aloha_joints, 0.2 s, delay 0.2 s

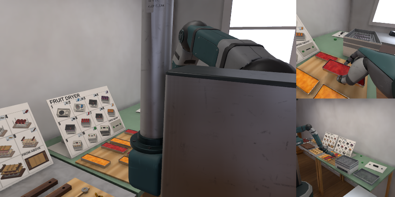R joints -42 67 92 -29 50, 528 474 89, -4 59 -81, 100 8 1, 25, tips 14 19 124, 15 74 125, 6 45 62. Torso joints 832. Base. Camera -400 0 548, 85 46 -26, 49 -87 2
[-0.738, 1.167, 1.599, -0.503, 0.880, 0.27, 0.014, 0.019, 0.124, 0.015, 0.074, 0.125, 0.006, 0.045, 0.062, 0.832, 0.000, 0.000, 0.000]

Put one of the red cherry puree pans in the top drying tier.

[-0.828, 1.026, 1.588, -0.332, 0.850, 0.11, 0.016, 0.036, 0.121, 0.017, 0.057, 0.121, 0.006, 0.045, 0.062, 0.832, 0.000, 0.000, 0.000]
